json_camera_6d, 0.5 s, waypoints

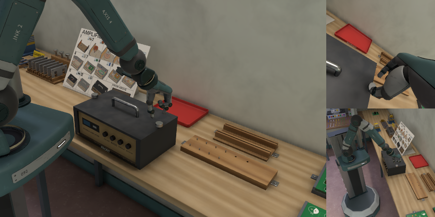R -14 13 1115, -5 88 47, 80 -25 55, 18, tips 15 23 124, 16 69 126, 6 43 74. Base. Camera 722, 5 -88 -48
{"arm": {"position": [-0.014, 0.013, 1.115], "rotation": [-0.597, -0.407, 0.691, 0.801, -0.247, 0.546], "gripper": 0.018, "thumb": [0.015, 0.023, 0.124], "index": [0.016, 0.069, 0.126], "middle": [0.006, 0.043, 0.074]}, "base": [0.000, 0.000, 0.000]}

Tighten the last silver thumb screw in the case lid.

{"arm": {"position": [-0.014, 0.013, 1.115], "rotation": [-0.597, -0.408, 0.690, 0.800, -0.248, 0.546], "gripper": 0.015, "thumb": [0.015, 0.026, 0.125], "index": [0.015, 0.068, 0.126], "middle": [0.006, 0.043, 0.074]}, "base": [0.000, 0.000, -0.001]}
